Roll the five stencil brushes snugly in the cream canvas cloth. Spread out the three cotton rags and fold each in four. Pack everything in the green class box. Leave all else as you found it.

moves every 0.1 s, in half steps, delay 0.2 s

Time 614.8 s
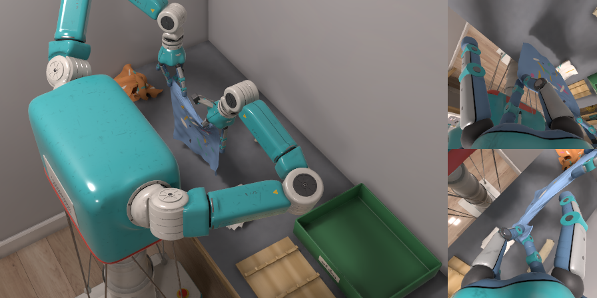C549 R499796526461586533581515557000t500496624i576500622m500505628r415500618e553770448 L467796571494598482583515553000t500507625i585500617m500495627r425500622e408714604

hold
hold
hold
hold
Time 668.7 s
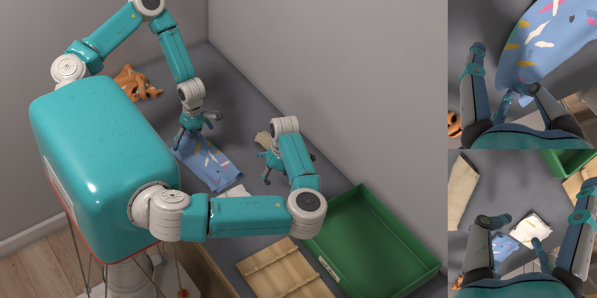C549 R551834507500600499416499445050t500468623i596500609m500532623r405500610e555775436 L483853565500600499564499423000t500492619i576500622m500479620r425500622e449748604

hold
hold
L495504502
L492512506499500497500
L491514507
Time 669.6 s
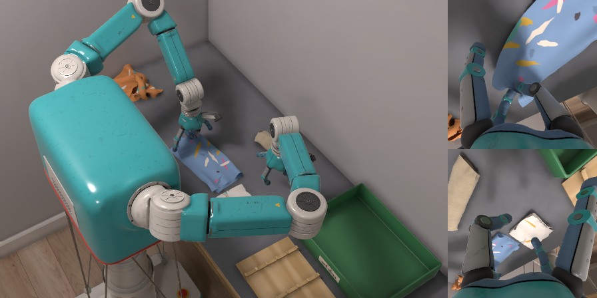C549 R551834507500600500416499445050t500468623i596500609m500532623r405500610e555775436 L482856567501600499564498423000t500492619i576500622m500479620r425500622e449749605

L494518506
L494516504499500497500
L495516502497500497500
L495518502
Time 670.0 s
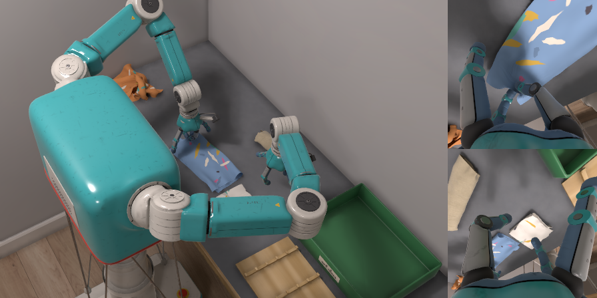C549 R551834507500600499416499445050t500468623i596500609m500532623r405500610e555775436 L481860568503600497564496423000t500492619i576500622m500479620r425500622e447752607

L497516503499500497500
L497514501497500497500
L497512501
L497506501
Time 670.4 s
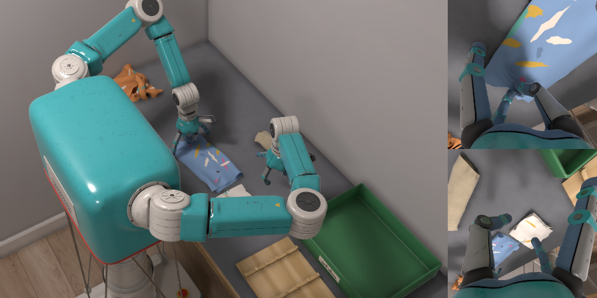C549 R551834507500600500416499445050t500468623i596500609m500532623r405500610e555775436 L480864569504600495564493424000t500492619i576500622m500479620r425500622e446756608

hold
hold
L497498501
L495498502t500500498i505500497m500512495r494500497
L494496504t500520504i514500492m500502500r487500493
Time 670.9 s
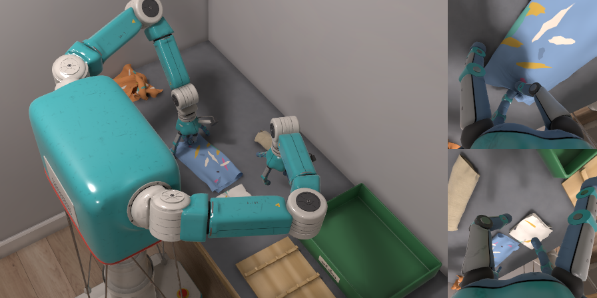C549 R551834507500600500416499445050t500468623i596500609m500532623r405500610e555775436 L480865569505600494564492424000t500493619i576500622m500479620r425500622e446758608

L494496504t500529504i515500491m500494502r485500491
L494496504t500529504i513500492m500491504r487500492
L494496504t500518501i508500494m500492503r490500493
L494496504i505500495r494500494
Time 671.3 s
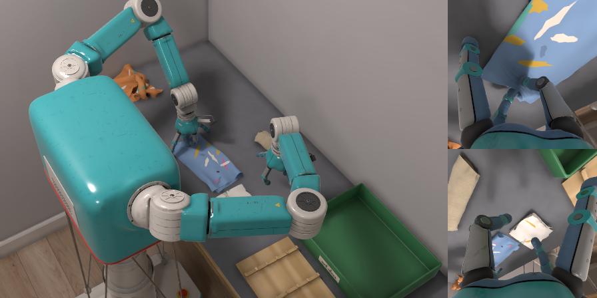C549 R551834507500600499416499445050t500468623i596500609m500532623r405500610e555775436 L479865570505600494564492424022t500514623i589500615m500479621r412500615e445757609

L494496504m500499500
Li503500497
L497496503i502500498r498500499e501496498
Li502500498r500500501e503492497
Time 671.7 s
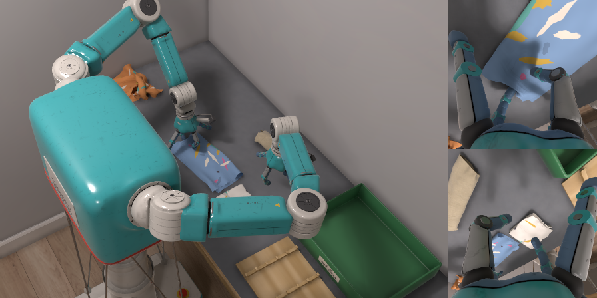C549 R551834507500600499416499445050t500468623i596500609m500532623r405500610e555775436 L478865571505600494564492424040t500527623i593500612m500473623r405500609e444757610

Lr500500501
Li504500496
hold
Lt500496500m500504500
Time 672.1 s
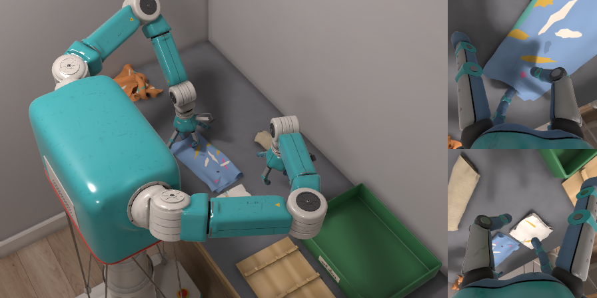C549 R551834507500600500416500445050t500468623i596500609m500532623r405500610e555775436 L478865572505600494564492424040t500527623i592500612m500474623r404500608e444756609

L497490501t500496499i504500497m500506498
L495482502502500501500t500497500i504500496m500503500r499500499
L491482507510500508500t500496499i503500497m500506498
L489488509519500517500t500491496i499500501m500513495r502500501
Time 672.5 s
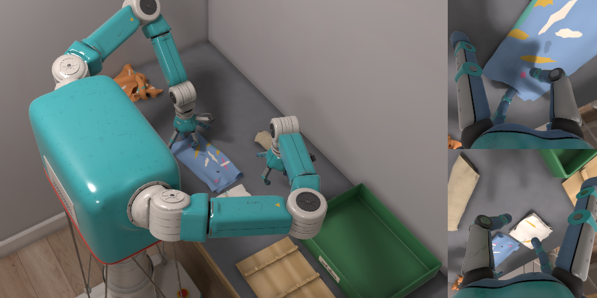C549 R551834507500600499416499445050t500468623i596500609m500532623r405500610e555775436 L478864572505600494564492424034t500524623i593500612m500476623r405500610e444756610

L488494511524500521500t500498500i501500499m500502500r499500499
L488500511526500522500t500503501i501500499m500495502r497500497
L488508511523500519500r498500498
L492512506516500514500t500503501r497500497
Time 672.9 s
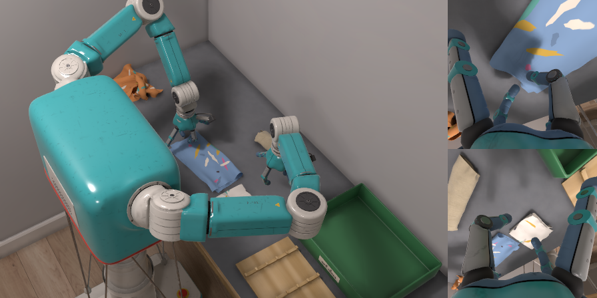C549 R551834507500600499416499445050t500468623i596500609m500532623r405500610e555775436 L475862574495600506564508424019t500517621i595500609m500485620r408500612e448753606

L495514502510500508500i502500498m500498501
L498514499
hold
Li502500498
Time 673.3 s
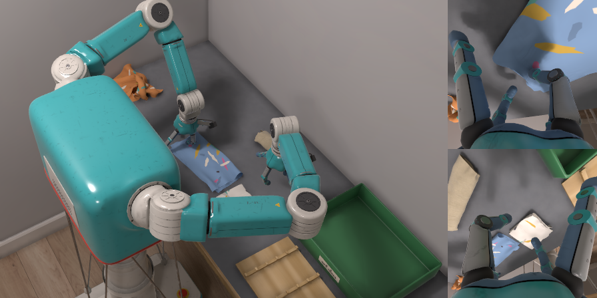C549 R551834507500600499416499445050t500468623i596500609m500532623r405500610e555775436 L474865576484597519562524426031t500522623i593500611m500478623r408500612e455755600

L498498499
Lt500501501
Li502500498
L501498496i504500496
L503498491
L506498489
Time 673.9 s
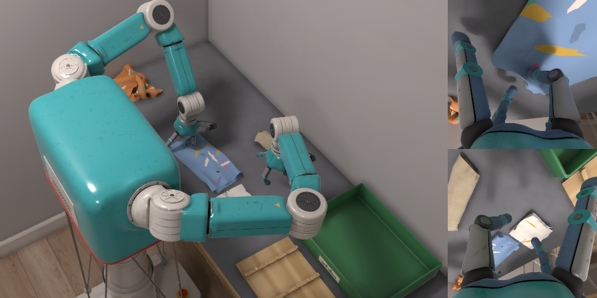C549 R551834507500600500416499445050t500468623i596500609m500532623r405500610e555775436 L474866576485597519562525426031t500522623i592500612m500477623r408500612e455756600

L506498487t500502501
L506498487
L506498489t500503501
L506498489
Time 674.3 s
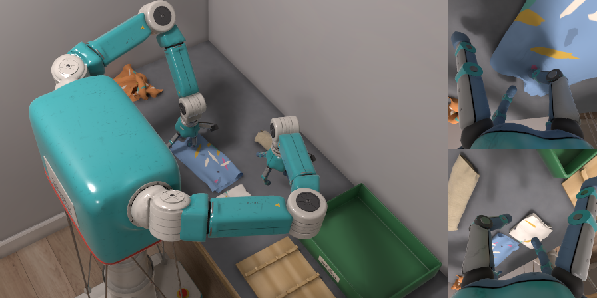C549 R551834507500600499416499445050t500468623i596500609m500532623r405500610e555775436 L475866574484597519562525426031t500522623i592500612m500477623r408500612e457756599

L506498489
L506498489
L505498491
L503498492
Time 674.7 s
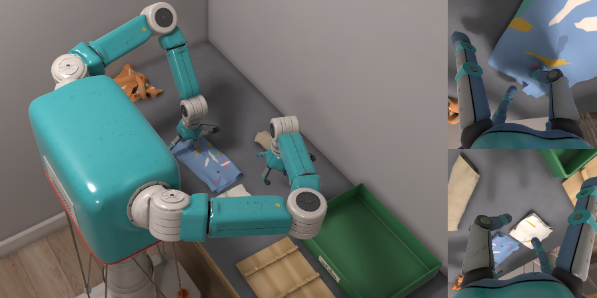C549 R551834507500600499416499445050t500468623i596500609m500532623r405500610e555775436 L477866572485597519562525426031t500522623i592500612m500477623r408500612e458757597

hold
Lt500503500
hold
hold
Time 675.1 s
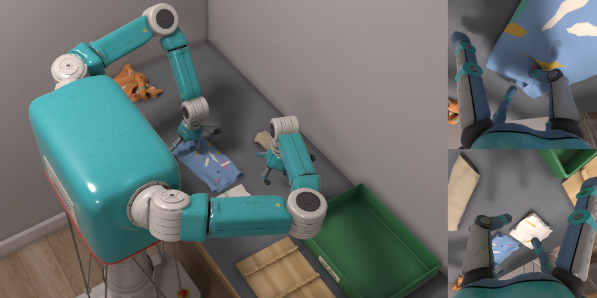C549 R551834507500600499416499445050t500468623i596500609m500532623r405500610e555775436 L477866571484597519562525426032t500523623i592500612m500477623r408500612e459757597

hold
L498500499497498497500t500502501
L498502499494496494500
L497502501490496492500t500502501
L497502501490496492500e487496513
L497502501490496492500
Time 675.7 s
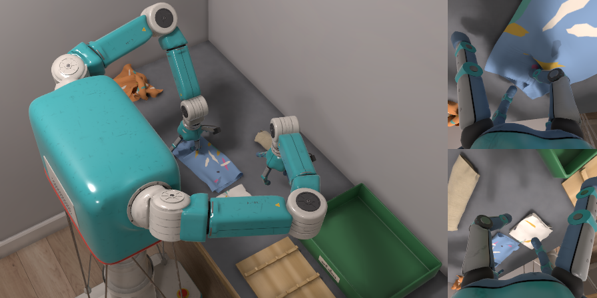C549 R551834507500600500416499445050t500468623i596500609m500532623r405500610e555775436 L477866571486598517564521426032t500523623i592500612m500477623r408500612e458757598

L498502499491496490500
L498504499491496490500
L497504501493496491500t500503502
L497504501492496493500
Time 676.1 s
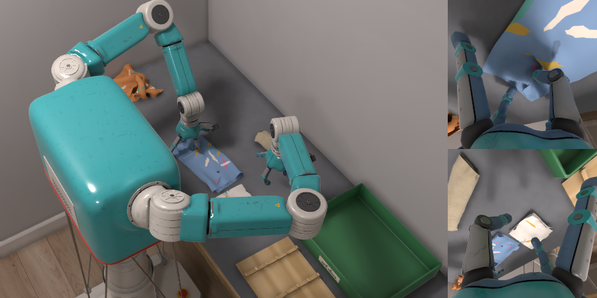C549 R551834507500600499416499445050t500468623i596500609m500532623r405500610e555775436 L477867570493599508568510427031t500522622i592500612m500477623r408500612e453757602

L497504501490496492500t500504502
L497506501491496490500
L497506501492496493500t500505502
L498506499495498496500t500505502
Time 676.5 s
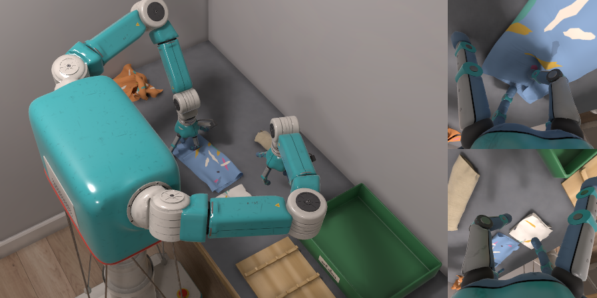C549 R551834507500600500416500445050t500468623i596500609m500532623r405500610e555775436 L477867570498600501570502428030t500521623i592500612m500477623r408500612e450758605

hold
hold
Lt500497500m500502501
Lt500495500m500503501
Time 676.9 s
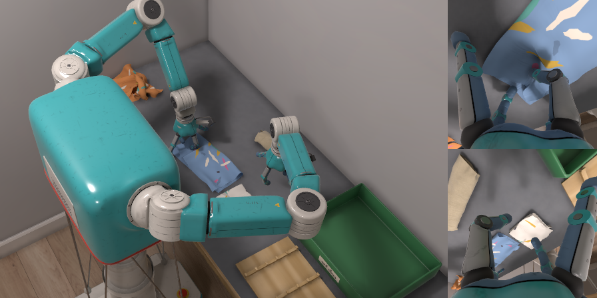C549 R550834507500600500416500445050t500468623i596500609m500532623r405500610e555775436 L477868571502600498571497429031t500523624i592500612m500478622r408500612e447758607

L499506496t500494500m500498501
Lt500494500
L499506497t500494499
Lt500493499
Lt500494499m500499500
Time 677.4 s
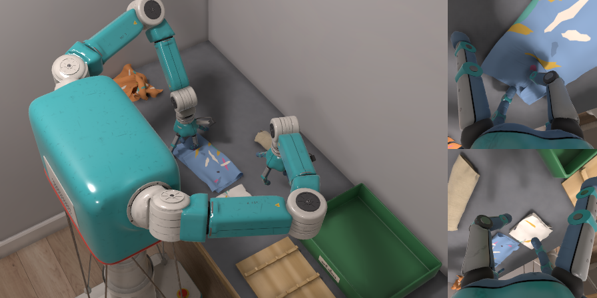C549 R551834507500600500416499445050t500468623i596500609m500532623r405500610e555775436 L477867570502600498571497429028t500517624i592500612m500476623r408500612e448758607

Lt500495500m500499501
Lt500495500m500498501
hold
Lt500494496i503500497m500509497r497500497
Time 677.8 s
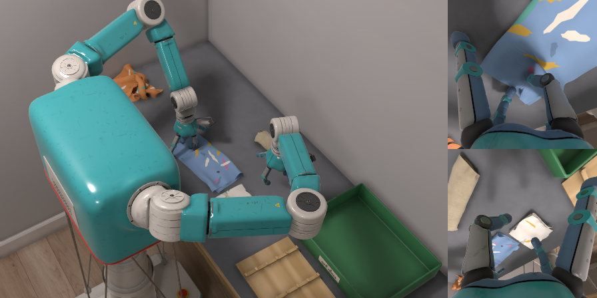C549 R551834507500600500416500445050t500468623i596500609m500532623r405500610e555775436 L477867570502600498571497429023t500511624i592500612m500475622r408500612e448758607

Lt500488492i501500499m500518493r499500500
Lt500485490i498500502m500524489r502500502
Lt500490493i496500503r505500503
L501498498t500493496i496500503m500512494r505500504
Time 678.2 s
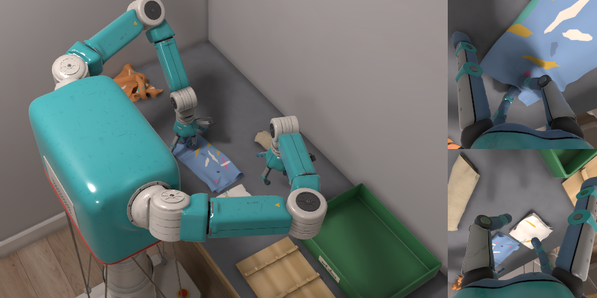C549 R551834507500600499416499445050t500468623i596500609m500532623r405500610e555775436 L477868570502600498571497429003t500502618i591500613m500485619r408500612e448758607

Li496500503r505500504
L501498498t500492496i496500503m500513494r506500504
L501498496t500491495i498500502r503500502
Lm500514493
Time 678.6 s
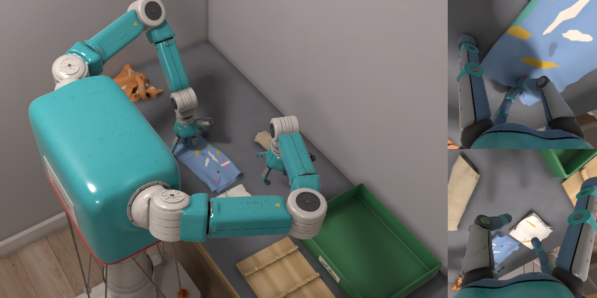C549 R551834507500600500416499445050t500468623i596500609m500532623r405500610e555775436 L477868570502600498571497429000t500500618i587500616m500487618r413500616e448759607

L501498496t500491494m500515492r502500501
Lt500491494
hold
L501498498i501500499r503500501
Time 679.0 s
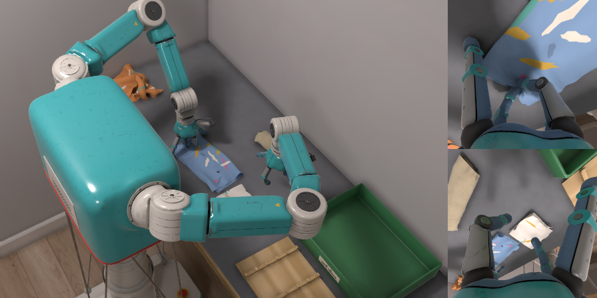C549 R551834507500600500416499445050t500468623i596500609m500532623r405500610e555775436 L478868570502600498571497429000t500500619i583500619m500487619r417500618e448759607

L501498496r503500501
Lr503500502
L501498498r504500502
hold
L501498498r501500500
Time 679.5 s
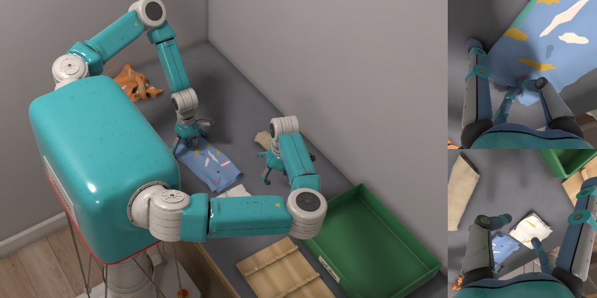C549 R551834507500600499416499445050t500468623i596500609m500532623r405500610e555775436 L478868569502600498571497429000t500500619i581500620m500487619r421500620e449759607

Lr501500500
Lr501500500
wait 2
L498492499
L498484499
L501480498m500516491
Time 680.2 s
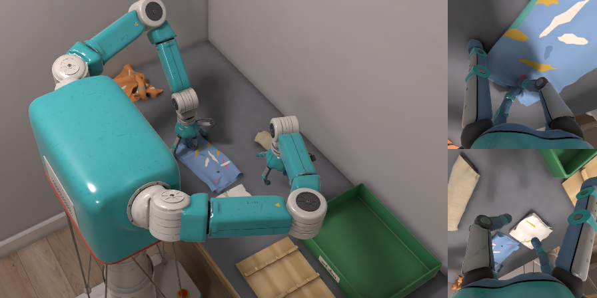C549 R551834507500600499416499445050t500468623i596500609m500532623r405500610e555775436 L478868569502600498571497429000t500500619i580500620m500487619r425500622e449759607

L501478498
L501476498502502501500t500490493
L501476496
L501478496500502500500
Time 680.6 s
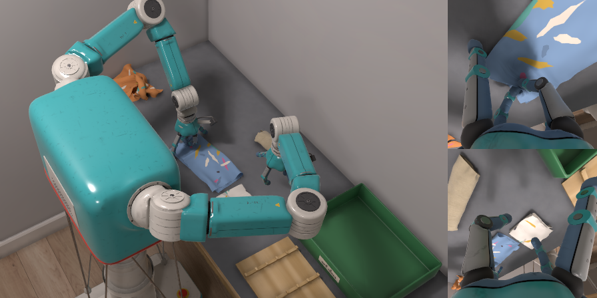C549 R551834507500600499416499445050t500468623i596500609m500532623r405500610e555775436 L478865569502600498571497429000t500500619i580500620m500487620r425500622e448756607

L503478497500502500500
L504478495502502501500
L505478493502502501500
L505480491500504500500
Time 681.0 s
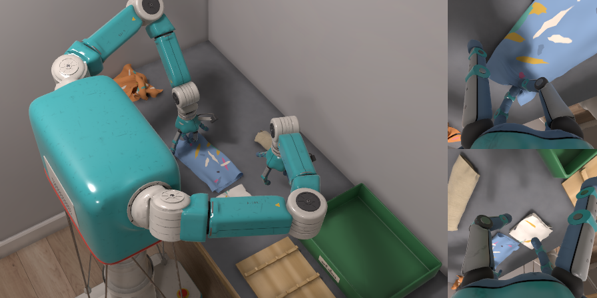C549 R551834507500600499416499445050t500468623i596500609m500532623r405500610e555775436 L479860568502600498570497428000t500500619i580500620m500487620r425500622e447753607

L505480491
L506482489501502503500
L508482488e510488489
L510482489502502501500e511486487
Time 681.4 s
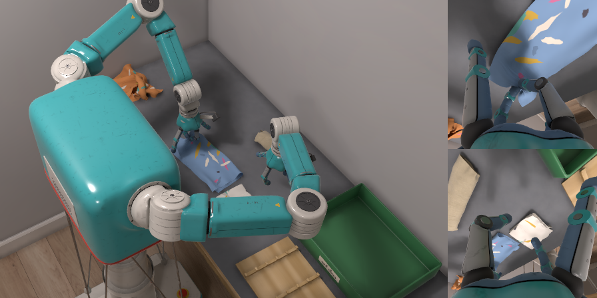C549 R551834507500600499416499445050t500468623i596500609m500532623r405500610e555775436 L480857567502600499568498427000t500500619i580500620m500487620r425500622e448750606

L508482490
L506482489500502500500
L506484489500502500500
L504490495
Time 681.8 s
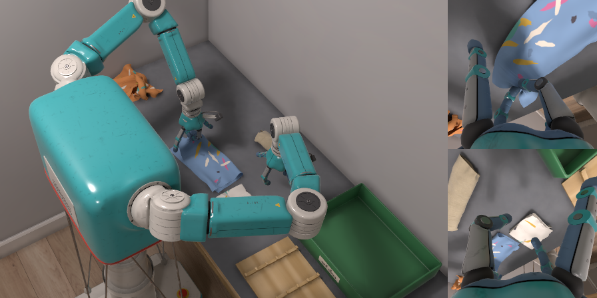C549 R551834507500600499416499445050t500468623i596500609m500532623r405500610e555775436 L482853565500600500567500426000t500500619i580500620m500487620r425500622e450748603

hold
L498496499
hold
hold
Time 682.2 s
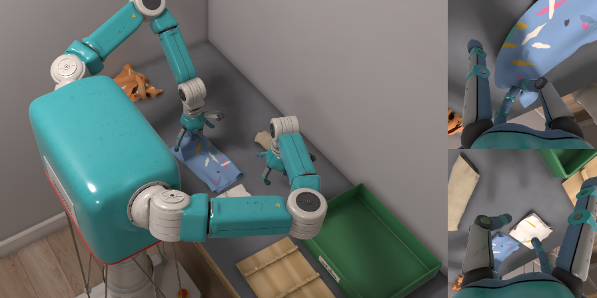C549 R551834507500600499416499445050t500468623i596500609m500532623r405500610e555775436 L483851564500600500567500425000t500500619i580500620m500487620r425500622e450747602

hold
hold
hold
L497506501500498500500
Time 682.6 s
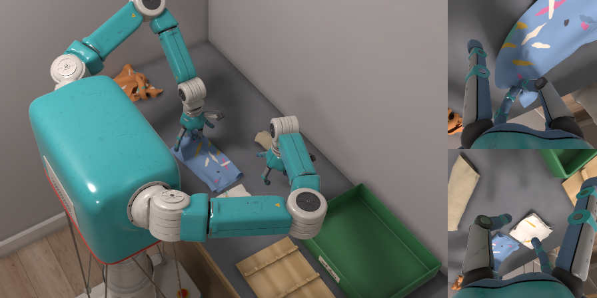C549 R551834507500600499416499445050t500468623i596500609m500532623r405500610e555775436 L483851564500600500567500425000t500500619i580500620m500487620r425500622e450746602

L494512504
L492516504498496499500
L492514504499494497500
L492516504499496497500
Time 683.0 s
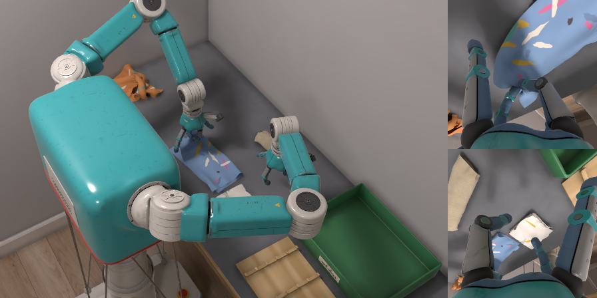C549 R551834507500600499416499445050t500468623i596500609m500532623r405500610e555775436 L483853564500600499568499426000t500500619i580500620m500487620r425500622e450748603

L492516504499496497500
L494516504
L494516504498498499500
L495516502
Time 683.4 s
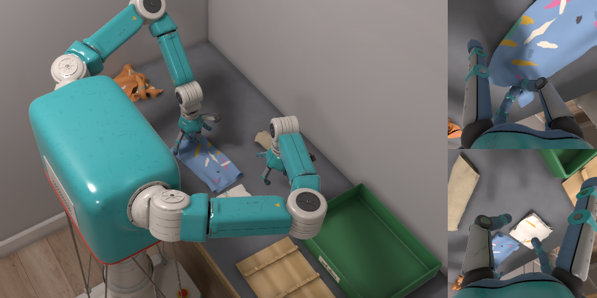C549 R551834507500600499416499445050t500468623i596500609m500532623r405500610e555775436 L482857565502600498570497429000t500500619i580500620m500487620r425500622e450751604

L495516502500498500500
L497518503
L497518503
L497514501e508510494
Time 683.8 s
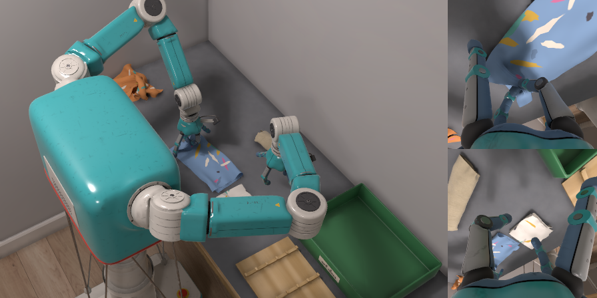C549 R551834507500600500416499445050t500468623i596500609m500532623r405500610e555775436 L481861566502600498571497430000t500500619i580500620m500487620r425500622e449754605

L496512501
hold
hold
L500498500
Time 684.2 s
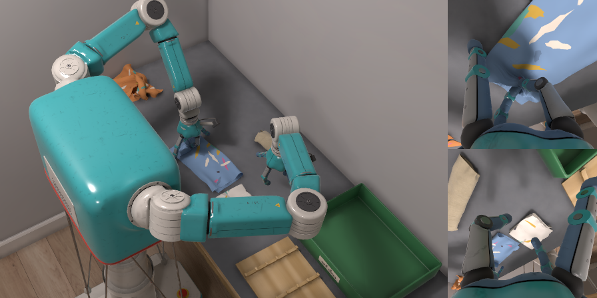C549 R551834507500600500416499445050t500468623i596500609m500532623r405500610e555775436 L480865566502600498571497430000t500500619i581500620m500487620r425500622e451756605

hold
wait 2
L497496501499500497500t500492494i505500497m500515492r499500500
L495494502t500504499m500506497r492500496
L494494504499500497500t500520503i510500493m500492502r488500494
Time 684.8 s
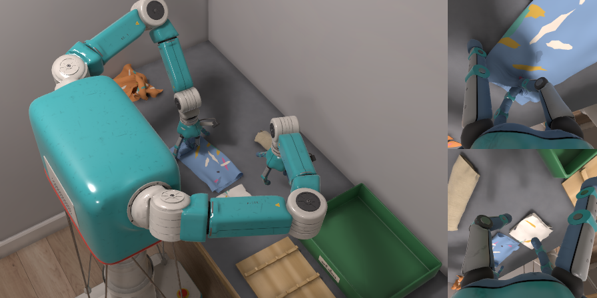C549 R551834507500600500416499445050t500468623i596500609m500532623r405500610e555775436 L480865567502600498571497430000t500500619i581500620m500487620r425500622e451756605

L494494504497500497500t500526504i512500490m500485504r484500489
L494494504497500497500t500522503m500484504r487500491
L492494506497500497500i508500493r490500492
L494492506497500497500t500504500
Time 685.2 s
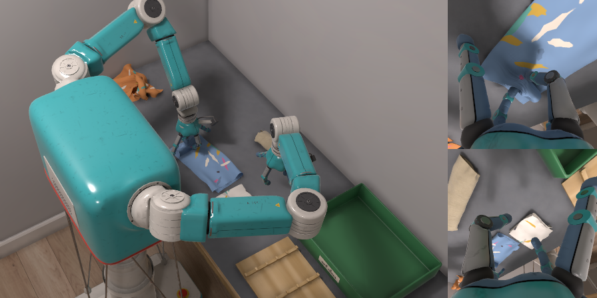C549 R551834507500600500416499445050t500468623i596500609m500532623r405500610e555775436 L479864568504600496571494430028t500521623i590500614m500479622r411500614e448756606

L494494504497500497500i506500495
L495494502i503500497r499500499
L496496501499500497500i503500497
L497496501i501500499
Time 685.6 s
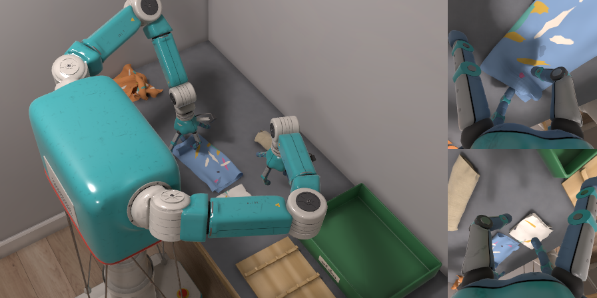C549 R551834507500600500416499445050t500468623i596500609m500532623r405500610e555775436 L478864569506600494571491430042t500528623i594500610m500472623r404500608e446755608

hold
hold
hold
L494498500493504495500
L485498499489508490500
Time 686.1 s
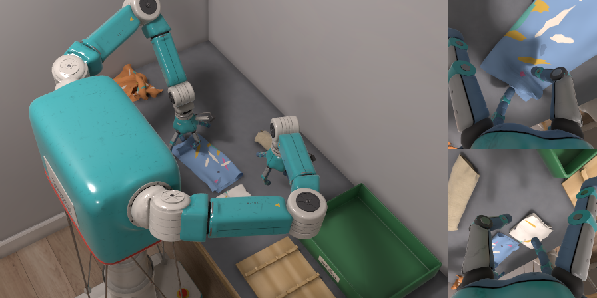C549 R551834507500600499416499445050t500468623i596500609m500532623r405500610e555775436 L478863569507599493571490430042t500528623i596500608m500472623r404500608e444755609

L481500500487508487500
L484502499487508487500
L490506499492506493500
L494510498495502496500
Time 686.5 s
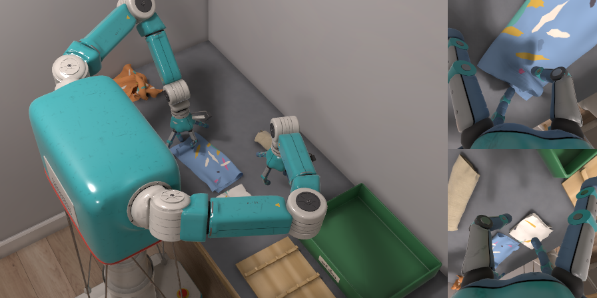C549 R550834507500600499416499445050t500468623i596500609m500532623r405500610e555775436 L476864569513598486567481428042t500528623i596500609m500472623r404500608e439756613

L498512495
L499510496
L499506496
hold
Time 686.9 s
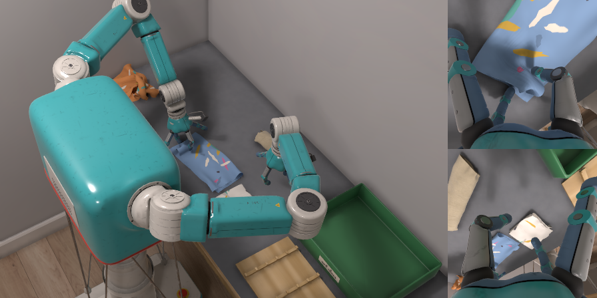C549 R551834507500600499416499445050t500468623i596500609m500532623r405500610e555775436 L475866568516597481564475427042t500528623i596500609m500472623r404500608e436760615

hold
L502504494m500499502
L505504491m500498502
L508504490
